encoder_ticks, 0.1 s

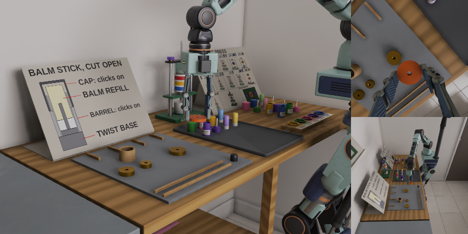R joints -52 49 15 81 -15 51 99, 311 517 142, 0 1 -100, -46 -89 -1, 55. Torso joints 384. Base. Camera -426 1430 441, 65 -72 -26, -74 -67 1
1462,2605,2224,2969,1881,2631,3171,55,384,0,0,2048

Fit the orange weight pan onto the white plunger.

1524,2565,2247,2981,1881,2668,3087,47,384,0,0,2048
